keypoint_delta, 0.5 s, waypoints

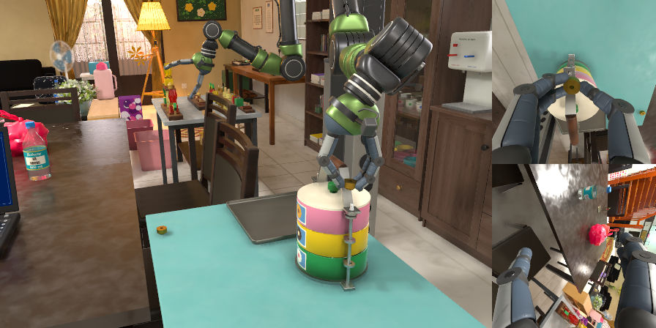R -267 201 1685, -80 59 -6, -59 -81 -5, 126, tips 0 -75 146, 12 74 147, -12 74 147. L 175 265 696, 0 100 0, -100 0 -2, 14, tips 0 15 144, 12 -16 146, -12 -16 146. Base. Camera 1288, -1 31 95, 100 3 0

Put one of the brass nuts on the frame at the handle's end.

R499500500500501501500501501i500500500m500500500 L506505500514500500488500500t500483492i500515494m500517493 B500500500
